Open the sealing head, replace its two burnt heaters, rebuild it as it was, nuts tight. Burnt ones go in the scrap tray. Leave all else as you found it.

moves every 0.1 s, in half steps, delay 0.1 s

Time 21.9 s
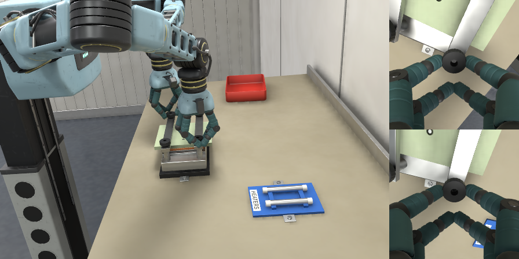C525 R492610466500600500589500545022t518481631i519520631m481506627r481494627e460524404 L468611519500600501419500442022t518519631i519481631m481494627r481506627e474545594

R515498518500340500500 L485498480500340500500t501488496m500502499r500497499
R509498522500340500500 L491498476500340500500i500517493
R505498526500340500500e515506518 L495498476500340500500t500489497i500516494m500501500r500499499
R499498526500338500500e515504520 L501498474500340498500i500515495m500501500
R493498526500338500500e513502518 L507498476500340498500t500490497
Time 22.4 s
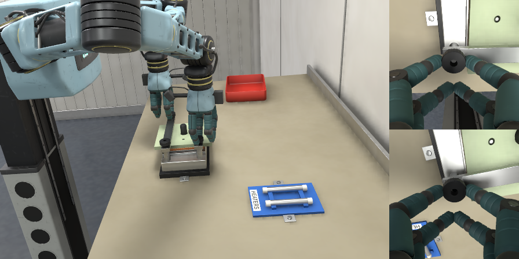C525 R495610471500600500499500600022t518481630i519520631m481506627r481494627e463525408 L466610514499600500515501401022t518519631i519480631m481493627r481507627e475550590

R487498526500338500500e510502512 L511498478500338498500t500491497i500514495m500499500r500501500
R483498522500340500500e508508508 L515498482500338500500t501492498i500512496m500498501r500502501
R477498519500340500500e506508506 L518498487500338500500t501493498i500511496m500497501r500504501
R474498513500340500500e502504502 L520498493500340500500t501494498m500497501
R472498509500340500500e500502500 L522498497500340500500i500510497m500497501r500503501
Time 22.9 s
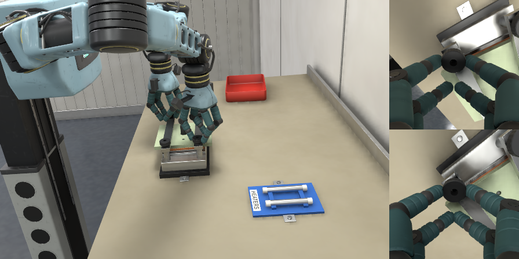C525 R492610475500600500410500544022t518481631i519520631m481506627r481494627e465526409 L469610510499600500595501470023t519519631i519480631m481490628r481510628e475555587

R470498503500338500500e496500494 L522498503500340500500t500493498i500511496m500499500r500501500
R470498497500338500500e494502492 L522498509500340500500t500490497i500515495m500504499r500496499
R472498491500340500500e490500486 L520498513502340500500t500487496i500519493m500508497r500492497
R476498485500340500500e488500484 L516498516502340500500i500520492
R480498485500366500500t500507498i499488496m500496498r500504498 L512498516502368500500t500494498i500510497m500502499r500498499
